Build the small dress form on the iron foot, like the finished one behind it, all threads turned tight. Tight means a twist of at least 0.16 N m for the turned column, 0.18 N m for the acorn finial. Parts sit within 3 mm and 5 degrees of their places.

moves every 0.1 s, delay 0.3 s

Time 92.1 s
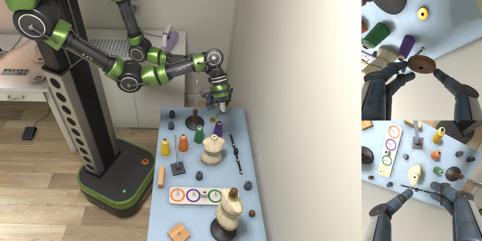C547 R539716463494600500455497589035t500473646i512525646m488525647e450679475 L560754521524581447581513557043t500532644i512464647m488480644e449707565

L467433504501488502500
L463434504501487502500
L460436503501486501500
L454440501500485500500
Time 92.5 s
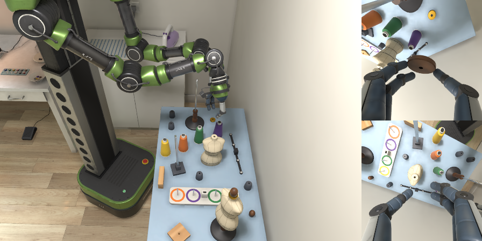C547 R539716463494600500455497589035t500473646i512525646m488525647e450679475 L551732523528583451573515567043t500532644i512464647m488480644e444708565

L449445499500485500500
L445456495499484499500
L444468493499484498500
L455483492500485497500
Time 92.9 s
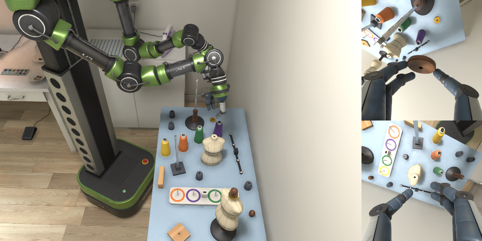C547 R539716463494600500455497589035t500473646i512525646m488525647e450679475 L539713523535583457562514577043t500532644i512464647m488480644e440708566

L469494494501488496500
L483500496501492497500
L491502498500496498500
L496501499500498499500
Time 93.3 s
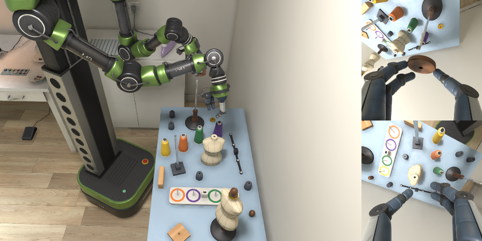C547 R539716463494600500455497589035t500473646i512525646m488525647e450679475 L525706522543582462550513586043t500532644i512464647m488480644e435709567

hold
hold
L498499499
hold
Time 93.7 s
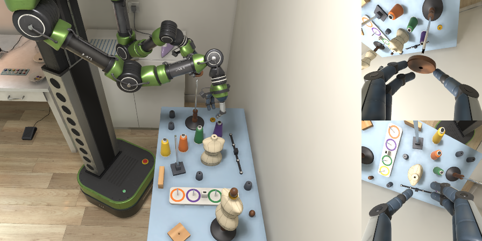C547 R539716463494600500455497589035t500473646i512525646m488525647e450679475 L523706521547581465545512588043t500532644i512464647m488480644e433709569

hold
L498505498
L498511498
L497516498
L497518498
L497519499t500488498i500521495
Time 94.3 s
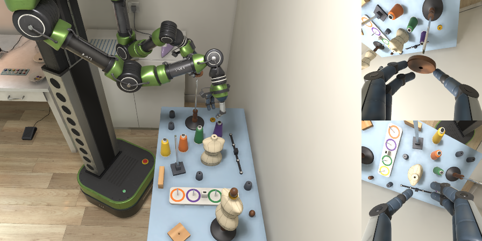C547 R539716463494600500455497589035t500473646i512525646m488525647e450679475 L523707521547581465545512588043t500532644i512464647m488480644e432709569

L498519499
L498519500
L499516500
L499513500
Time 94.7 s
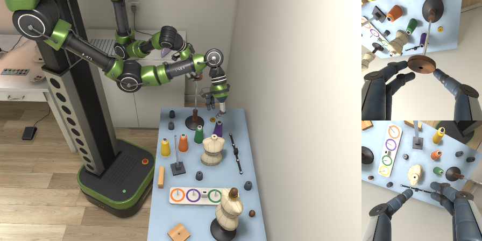C547 R539716463494600500455497589035t500473646i512525646m488525647e450679475 L522712520547581465545512588043t500532645i512464647m488480644e430709571

L498508500
hold
hold
L498500500
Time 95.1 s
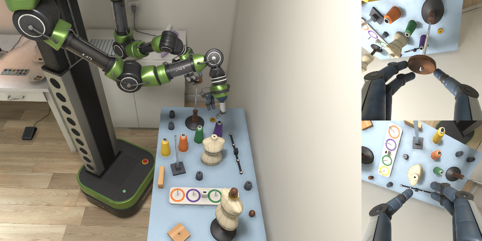C547 R539716463494600500455497589035t500473646i512525646m488525647e450679475 L522718520547581465545512588043t500533645i512465647m488480644e427709573

hold
hold
L499508500501500500500
L499519500502500501500
L498533500503500503500
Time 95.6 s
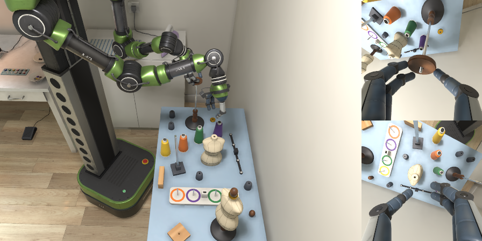C547 R539716463494600500455497589035t500473646i512525646m488525647e450679475 L522718520547581465545512588043t500533645i512465647m488480644e427709573

L498544499503500503500
L498552499503500504500
L498558499503500503500
L498560500
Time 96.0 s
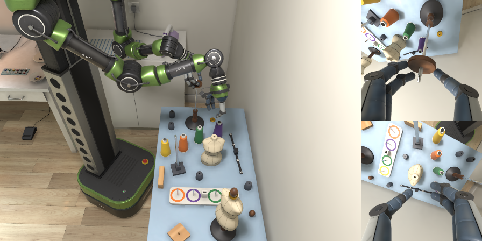C547 R539716463494600500455497589035t500473646i512525646m488525647e450679475 L522726520546583467545511589043t500533645i512465647m488480644e426708574

L498562500501500502500
L498562500
L497560500
L497553500
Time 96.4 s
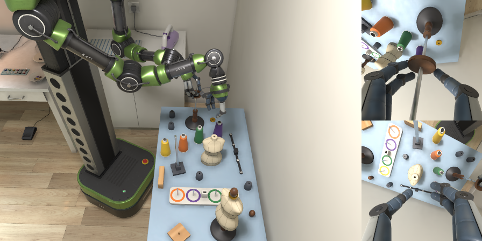C547 R539716463494600500455497589035t500473646i512525646m488525647e450679475 L523745520543585469545509589043t500533645i512465647m488480644e424708576

L497545501
L497535500
L497525500
L497516500
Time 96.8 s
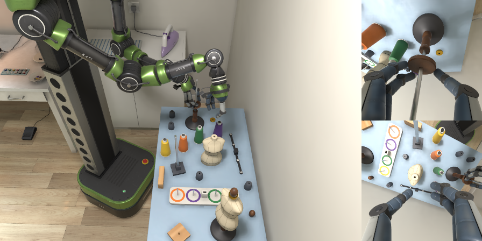C547 R539716463494600500455497589035t500473646i512525646m488525647e450679475 L523760520543585469545510589043t500533645i512465647m488480644e424708576

L497510500
hold
hold
hold
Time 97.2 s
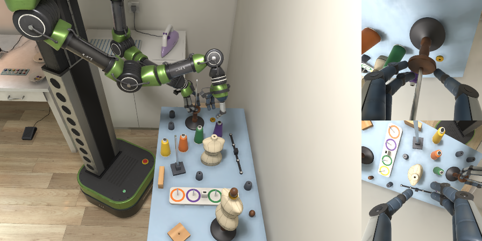C547 R539716463494600500455497589035t500473646i512525646m488525647e450679475 L523768520543585469545510589043t500533645i512465647m488480644e424708576

hold
Lt500490498i500515497
Lt500497499i500505499
L497500501t500501500i500499500m500499500
Lt500502500i500498500m500498500
Lt500503500i500497500m500496500
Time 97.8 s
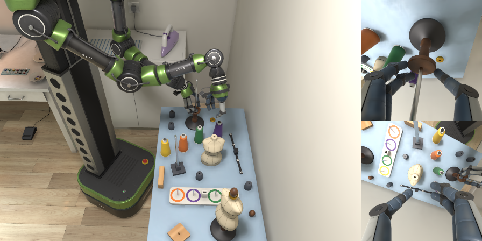C547 R539716463494600500455497589035t500473646i512525646m488525647e450679475 L523769520543585469545510589044t500534645i512464647m488480644e424708576

Lt500504500i500496500m500495500
Lt500510500i500490500m500481502
Lt500508500i500494500m500481502
Li500498500
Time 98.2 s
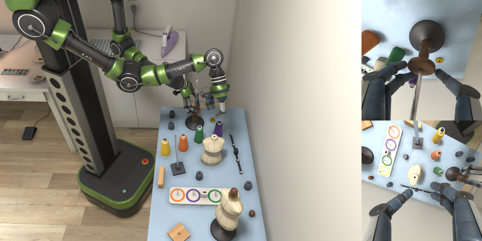C547 R539716463494600500455497589035t500473646i512525646m488525647e450679475 L522769520543585469545510589051t500537645i512461647m488477644e424708576

Lm500493501
R499500500t500496500i500504500m500505500
R500507498500497499500t500495500i500506500m500506500 Lt500500501m500498500
R501516495500494499500 L498498500
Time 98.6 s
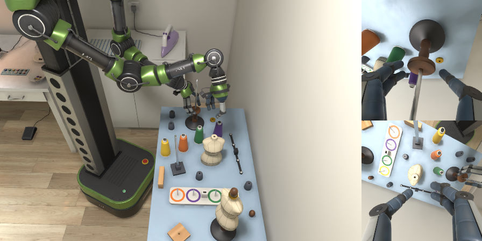C547 R539716463494600500455497589035t500473646i512525646m488525647e450679475 L522769520543585469545510589070t500544645i512456647m488459646e424708576

R503529491500489498500 L495496503
R504538488500486497500t500499500i500501500 L490493506
R505545486501483496500 L482487511
R504546487501482496500 L474482517
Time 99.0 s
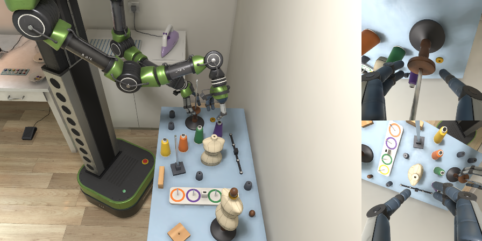C547 R540720462494600500451497587045t500469646i512531646m488531647e449680474 L522769520543585469545510589071t500545646i512456647m488457647e424708576

R502540489501485496500 L465483522501502499500
R500531493500488497500 L457488526501504499500
R500520496500492497500 L449498528501507500500
R499513498500495498500 L443506529502509502500
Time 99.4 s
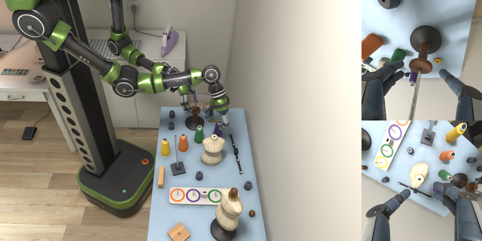C547 R541734458498600500436498577045t500468646i512531646m488531647e445684471 L515765525543585469545510589071t500545646i512456647m488457647e417707582

L441512529502510503500
L443513527502510503500
L451512523501508503500
L461509518501506503500
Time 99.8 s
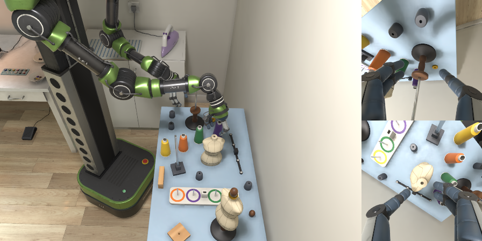C547 R542739457500600500431500572045t500468646i512531646m488531647e443686471 L501765532540586467551509586071t500545646i512456647m488457647e408703591

L475505512
hold
L494500502500501501500
hold
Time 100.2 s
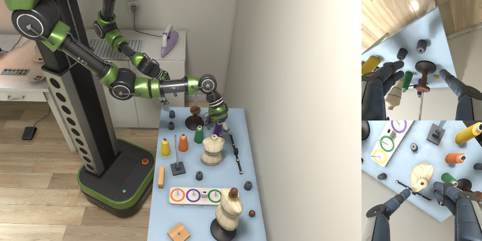C547 R542740457500600500430500572045t500468646i512531646m488531647e443686470 L486768540534587466558509581071t500545646i512456647m488457647e399697603

R499499500
hold
R499500500
R499506500
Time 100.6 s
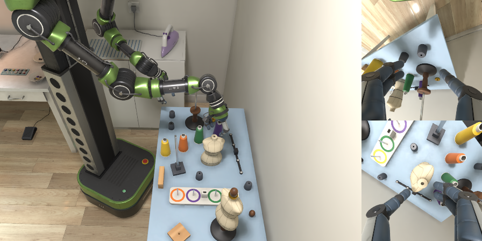C547 R542740457500600500430500572045t500468646i512531646m488531647e443686470 L484769540533588465559510580071t500545646i512456647m488457647e397695605

R499513500
R499522500 L499500500
R499528500
R499529500
R499525500
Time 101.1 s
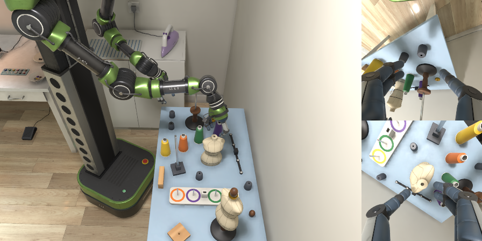C547 R542742457500600500430500572045t500468646i512531646m488531647e443686471 L484769540533588465559510580071t500545646i512456647m488457647e397695605

R499517500
R498509500
hold
Rt500504500i500496500m500496500
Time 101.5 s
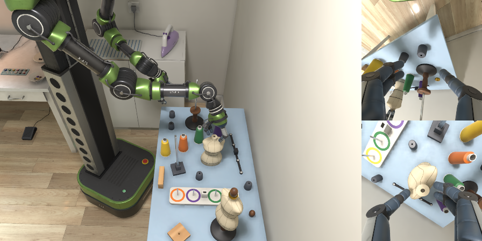C547 R542751457500600500430500572045t500468646i512531646m488531647e444685471 L484769541533588465559510580071t500545646i512456647m488457647e397695605

Rt500512500i500489500m500488500
Rt500512500i500489500m500488500
Rt500512500i500489500m500488500
Rt500506500i500501500m500495500
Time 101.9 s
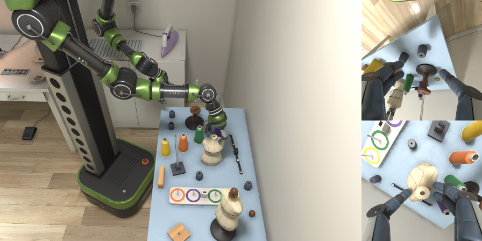C547 R542752457500600500430500572037t500473646i512527646m488527647e444685471 L484769541533588465559510580071t500545646i512456647m488457647e397695605

Rt500502499i500499500
Rt500507497i500494498m500496498
Rt500508497i500493498m500494498
R498498500t500509497i500492498m500494498
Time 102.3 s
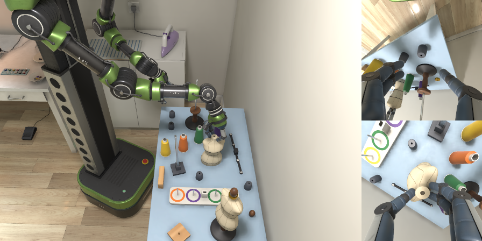C547 R542752457500600500430500572024t500480647i512523647m488519647e444685471 L484769541533588465559510580071t500545646i512456647m488457647e397695605

R499490500
R499480500
R499472500t500509497m500493498
R499471500t500510497i500492498m500492498
